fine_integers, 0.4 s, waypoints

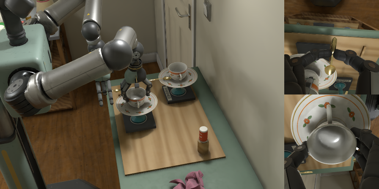R 471 16 164, -5 6 -100, -100 1 5, 83, tips 0 -51 145, 23 43 147, 0 49 146, -23 43 147. L 336 88 153, 0 -1 -100, 1 100 -1, 2, tips 0 12 129, 23 -92 137, 0 -7 130, -23 -92 137. Base. Camera 350 -1281 1153, 9 79 -61, 98 -17 -8
47071,1631,16438,-22032,22259,1215,8273,0,-5144,14455,2303,4308,14663,0,4899,14646,-2303,4321,14693,33594,8847,15313,212,31388,-117,152,0,1216,12890,2303,-9240,13675,0,-706,13029,-2303,-9243,13682,0,0,0

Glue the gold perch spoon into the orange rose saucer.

47024,1629,18051,-22036,22260,1229,10261,0,-6291,14454,2303,5725,14675,0,6021,14651,-2303,5821,14704,33570,8084,15176,211,31410,-55,51,0,881,12706,2303,-9247,13669,0,-169,12759,-2303,-9251,13675,-4,-15,2
